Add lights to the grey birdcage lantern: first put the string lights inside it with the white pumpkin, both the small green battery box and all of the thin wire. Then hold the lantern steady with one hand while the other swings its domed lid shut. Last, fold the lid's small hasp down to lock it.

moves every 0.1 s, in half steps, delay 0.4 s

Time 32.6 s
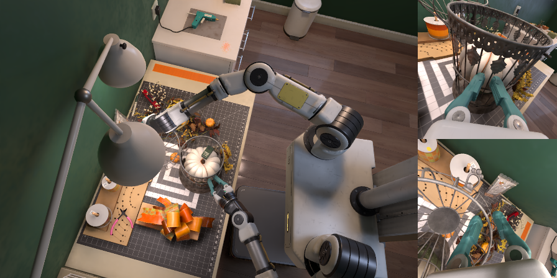C567 R453745361449583524451450571018e549671371 L519766319449531580584500554010e575729208

hold
hold
hold
hold
R506484495498500507500
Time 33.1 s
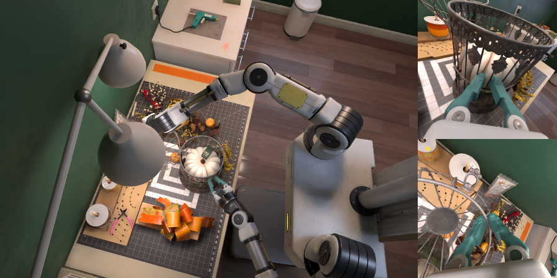C567 R453745362449583524451450571000e549671371 L519766319449531580584500554002e575729208

R507468493496500514500
R515446492494498524500e531464534
R523434490493496531500e543458545
R532426488490492533500e554458551
R541426485488488535500
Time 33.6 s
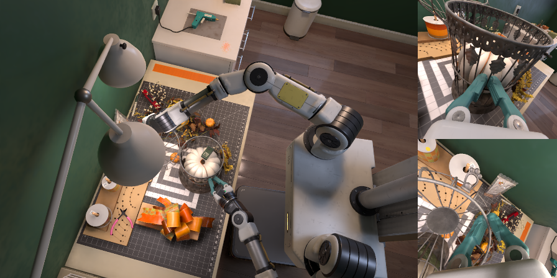C567 R453743362447581523453449572000e550668373 L519766319449531580584500554001e575729208

R552428483487484533500
R558434481485480532500
R565440480486476529500
R569446479486472526510
R574456477490468522507
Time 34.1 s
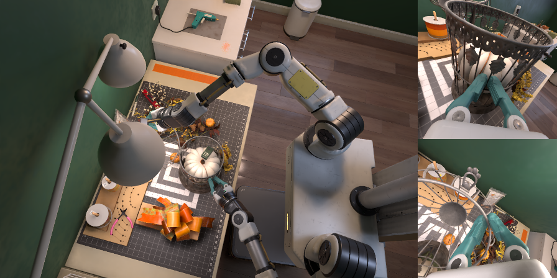C567 R459727360426566514463443573000e564659385 L519766319449531580584500554001e575729208

R576464478493466519509
R576476478495464518500
R578484476496462517500
R577494475502462517500
R574502475506464519500
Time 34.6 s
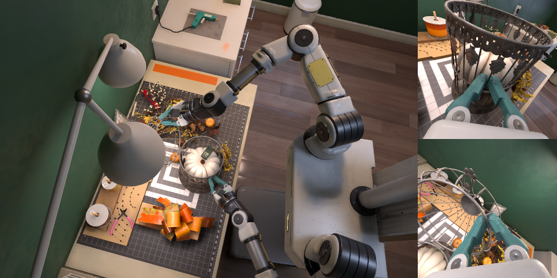C567 R478713354413547487458442570004e586660398 L519766319449531580584500554002e574729208

R572512476510464518500
R574518475512464516500
R572526476515466516500
R569532479517468517500
R562536482519470512500
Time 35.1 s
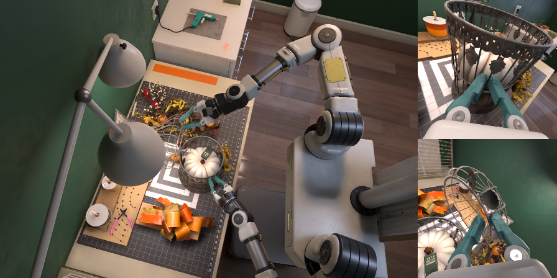C567 R494712350414536464449435556008e606668402 L519766319449531580584500554002e574729208

R556538485521474511500
R546538486519478510500
R539538490518480508500
R535540491519482507500
R530540492521486505505
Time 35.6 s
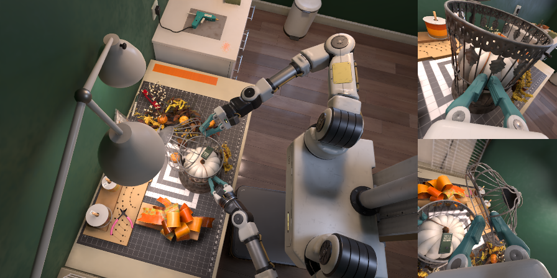C567 R512720345423532445446421529008e619675402 L519766319449531580584500554002e574729208

R525536492519488507500
R522532494515492508507
R516526497509496510500
R511520498506498513500
R509514498505502514500
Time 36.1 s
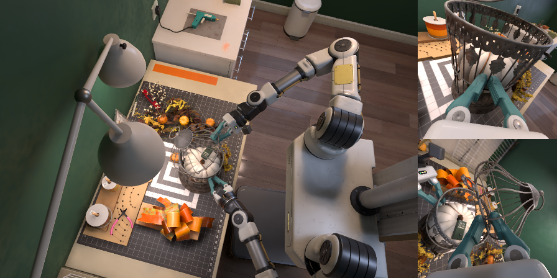C567 R520730343428536440449414508008e622678401 L519766319449531580584500554002e574729208

R507510499505504512500
R508508500504504510500
R510508502505504509500
R514510504504504510500
R517510507503502513500
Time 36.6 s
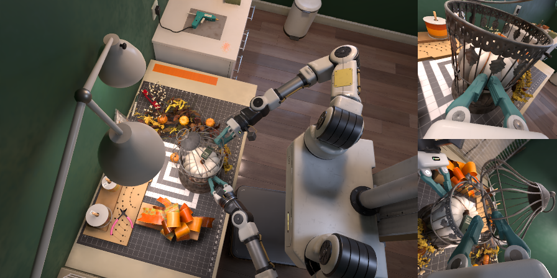C567 R522735343425532442458409503015e628687398 L519766319449531580584500554002e574729208

R518512508503500513500
R518510508503500513500
R515510505502500511500
R511510503502500511500
R507512499502500511500
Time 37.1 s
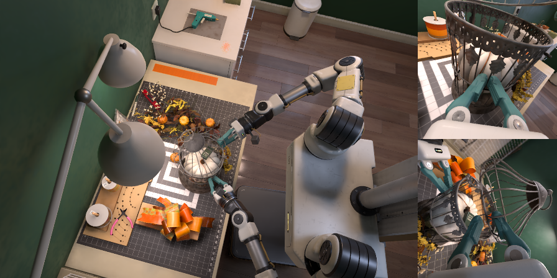C567 R526738344421526445468405501015e636694393 L519766319449531580584500554002e574729208

R504512499504500510500
R503512497502500509500
R503512497502500509500
R501510499502500509500
R501508499502500509500
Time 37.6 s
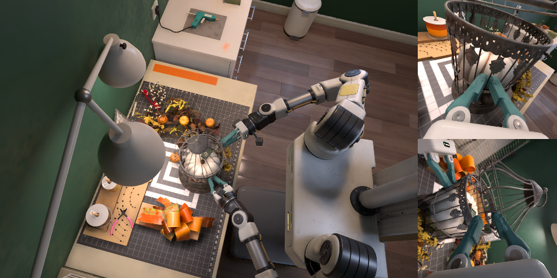C567 R528741345419520445477403499015e642702386 L519766319449531580584500554002e574729208

R501506499
R501504499501500504500
R501504499501500504500e499504499
R501506499501500504500e497504500
R501506499501500504500e497504500
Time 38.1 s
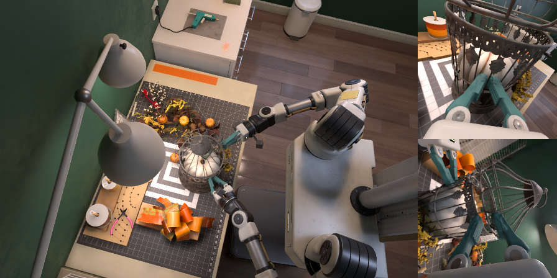C567 R529744345417515446485401497015e644708382 L519766319449531580584500554002e574729208

R501504499501500504500e499504499
R500504500501500504500e499504499
R500504500501500504500e497504497
R501504499501500504500e497504497
R501504499501500504500e499504499
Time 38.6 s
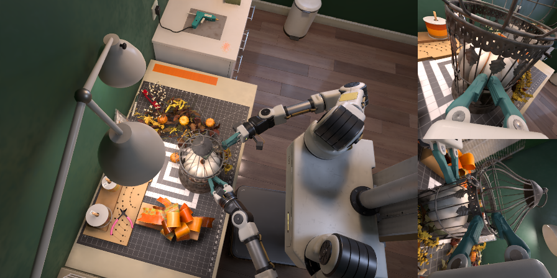C567 R529746345417512446488401496015e644709381 L519766319449531580584500554002e574729208

R501504499501500504500e499504499
R501504499501500504500e497504500
hold
hold
hold
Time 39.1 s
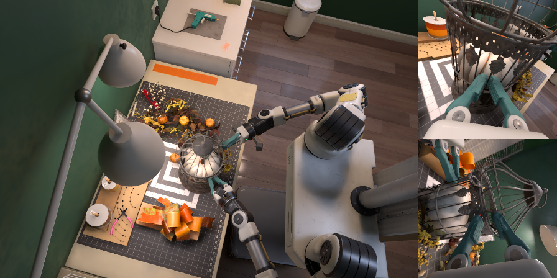C567 R529747345416510446492400495015e643710381 L519766319449531580584500554002e574729208

R514498509e507488502
R527498519e517474504
R542496527e525464501
R547494523499498501494e525458504
R547488493499494501500e519456507
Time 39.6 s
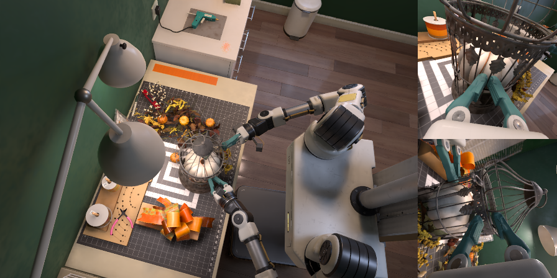C567 R530747345416509446493400495015e644710381 L519766319449531580584500554002e574729208

R543482459499488501485e512460511
R535478431497484503500e501468516
R525482419497482503500e486478523
R506488420497484503500e470496527
R491498430499488501500
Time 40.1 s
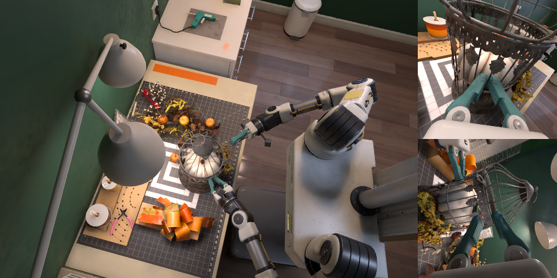C567 R540746347418508444494400495015e649699382 L519766319449531580584500554002e574729208

R485502444499490501500
R487502458
R493500477
R498498491
hold
